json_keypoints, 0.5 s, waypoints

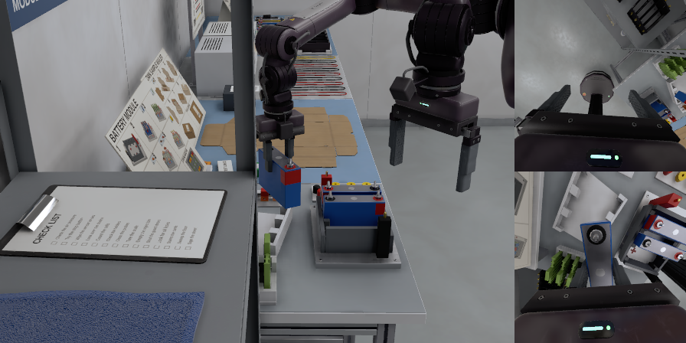R 374 -511 231, 1 2 -100, -97 26 0, 40. L 512 -6 438, 0 0 -100, 0 -100 0, 110. Base. Camera 1227 492 829, -56 -71 -42, -78 62 -2
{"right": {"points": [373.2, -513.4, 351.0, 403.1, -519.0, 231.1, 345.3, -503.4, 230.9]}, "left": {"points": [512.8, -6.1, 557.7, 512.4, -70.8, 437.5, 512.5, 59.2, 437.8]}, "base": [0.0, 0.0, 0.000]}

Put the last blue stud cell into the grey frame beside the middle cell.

{"right": {"points": [296.8, -451.5, 354.5, 310.1, -472.7, 234.5, 295.2, -425.1, 234.8]}, "left": {"points": [512.4, -5.3, 557.8, 512.1, -70.2, 437.8, 512.2, 59.8, 437.9]}}
